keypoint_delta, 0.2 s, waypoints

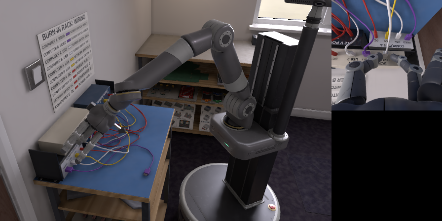R -307 634 819, -68 74 1, -7 -5 -100, 19, tips 0 -22 175, 30 124 158, 0 20 178, -30 124 158. Base. Camera 756, 1 52 85, 100 -3 0

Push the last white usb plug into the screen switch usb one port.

R527478495502503505501503497t500500501i500501499m500500500r500501499 B500500500
